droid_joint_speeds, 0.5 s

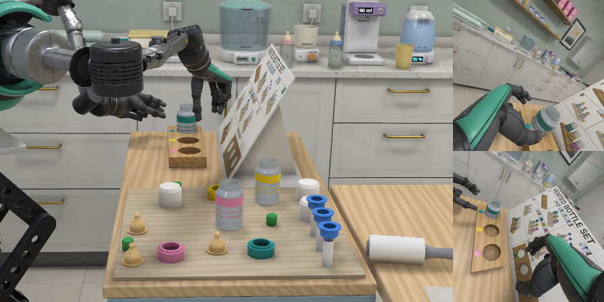R joints 101 81 -96 120 76 -55 24, 473 -272 154, 3 -2 -100, 94 34 2, 63, tips 15 8 124, 24 86 125, 7 86 125, -10 40 66, -22 39 60. L joints 108 4 -137 113 -156 92 38, 504 -5 89, 80 -48 -36, -51 -86 -1, 66, tips 15 -6 124, 24 -87 126, 6 -87 125, -10 -40 66, -22 -39 60. Torso joints 316. Base. Camera -542 -1703 642, 57 76 -32, 80 -59 2

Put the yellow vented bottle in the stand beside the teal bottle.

[-0.04, 0.56, 0.10, -0.15, 0.49, 0.00, -0.86, 0.34, 0.000, 0.000, 0.000, 0.000, 0.000, 0.000, 0.000, 0.000, 0.000, 0.000, 0.000, 0.000, 0.000, 0.000, 0.000, 0.02, 0.01, 0.01, 0.02, 0.01, 0.00, -0.01, 0.31, 0.000, 0.000, 0.000, 0.000, 0.000, 0.000, 0.000, 0.000, 0.000, 0.000, 0.000, 0.000, 0.000, 0.000, 0.000, -0.007, 0.000, 0.000, 0.000]
